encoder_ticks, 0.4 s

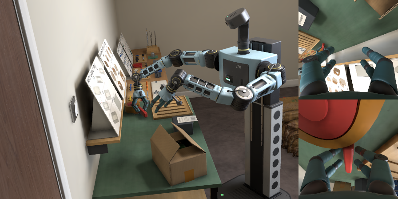R joints 84 78 -110 55 -51 70 -26, 442 -566 837, 17 36 -92, -98 15 -13, 31, tips 19 -24 130, 19 23 130, -19 23 130, -19 -23 130. L joints 79 11 -58 70 80 -75 -108, 588 -79 1062, 21 -60 -77, 94 33 0, 64, tips 19 40 131, 19 -40 131, -19 -40 131, -19 40 131. Torso joints 675. Base. Camera 1432 1340 1756, -45 -81 -37, -85 52 -11
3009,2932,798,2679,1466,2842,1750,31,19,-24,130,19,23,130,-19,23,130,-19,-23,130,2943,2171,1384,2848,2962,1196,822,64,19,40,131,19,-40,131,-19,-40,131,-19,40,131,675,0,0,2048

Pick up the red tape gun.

3007,2928,799,2673,1469,2845,1747,37,19,-27,131,19,27,131,-19,27,131,-19,-27,131,2943,2171,1384,2848,2962,1196,822,64,19,40,131,19,-40,131,-19,-40,131,-19,40,131,675,0,0,2048
